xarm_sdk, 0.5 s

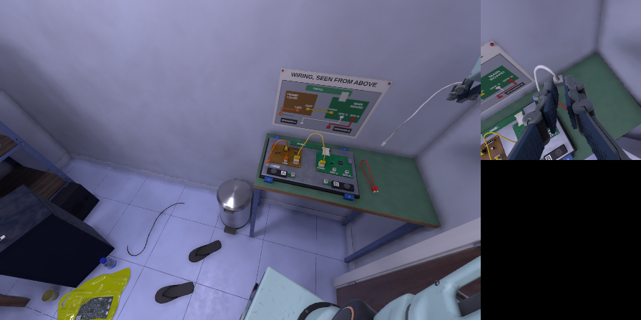R 685 -99 447, 64 -3 -77, -4 -100 0, 11. Base. Camera -14 174 739, 54 32 -78, 51 -86 0
arm.set_servo_cartesian([685.1, -99.4, 447.0, 179.6, -40.1, -2.3])
arm.set_gripper_position(67)
base.move(0.0, 0.0, 0.0)

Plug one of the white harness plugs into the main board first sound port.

arm.set_servo_cartesian([681.0, -108.8, 438.6, 179.9, -40.4, -3.9])
arm.set_gripper_position(1)
base.move(-0.1, 0.0, 0.0)
